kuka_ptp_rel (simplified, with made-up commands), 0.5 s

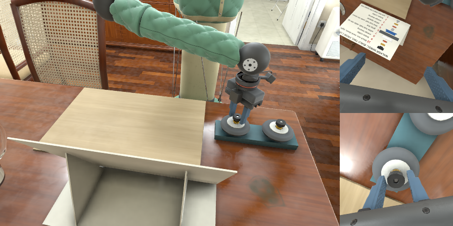R joints 80 19 -94 86 -100 82 -59, 818 66 84, 0 0 -100, 80 60 0, 39. L joints 93 31 -69 83 88 -86 53, 934 76 512, 30 -33 -90, 5 94 -33, 110. Torso joints 682. Camera 1414 -126 578, -77 -5 -64, -7 100 1

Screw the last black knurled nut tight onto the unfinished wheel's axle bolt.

R: PTP_REL {A1 1.69, A2 -0.11, A3 -2.43, A4 -0.04, A5 1.79, A6 -1.95, A7 -59.78}
